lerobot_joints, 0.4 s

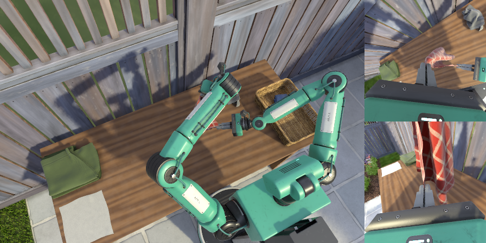R joints 121 36 -131 134 163 26 -56, 494 11 1088, 45 83 -35, 88 -48 -2, 2. L joints 145 23 -106 93 111 -92 23, 560 93 1374, 47 14 -87, -53 -74 -41, 2. Torso joints 637. Base. Camera 75 438 2326, 39 -19 -90, -43 -90 1
{"right_j1.pos": 121.3, "right_j2.pos": 35.9, "right_j3.pos": -131.4, "right_j4.pos": 133.6, "right_j5.pos": 163.0, "right_j6.pos": 25.8, "right_j7.pos": -55.6, "right_grip.pos": 2, "left_j1.pos": 144.7, "left_j2.pos": 23.1, "left_j3.pos": -106.1, "left_j4.pos": 92.5, "left_j5.pos": 110.5, "left_j6.pos": -91.8, "left_j7.pos": 23.5, "left_grip.pos": 2, "t1.pos": 636.7, "forward.pos": 0.0, "left.pos": 0.0, "turn_left.pos": 0.0}

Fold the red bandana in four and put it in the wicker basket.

{"right_j1.pos": 135.4, "right_j2.pos": 26.6, "right_j3.pos": -140.3, "right_j4.pos": 136.2, "right_j5.pos": 164.5, "right_j6.pos": 26.0, "right_j7.pos": -43.2, "right_grip.pos": 0, "left_j1.pos": 141.9, "left_j2.pos": 29.4, "left_j3.pos": -104.0, "left_j4.pos": 95.2, "left_j5.pos": 110.2, "left_j6.pos": -89.9, "left_j7.pos": 7.6, "left_grip.pos": 0, "t1.pos": 635.6, "forward.pos": 0.0, "left.pos": -0.1, "turn_left.pos": 0.0}
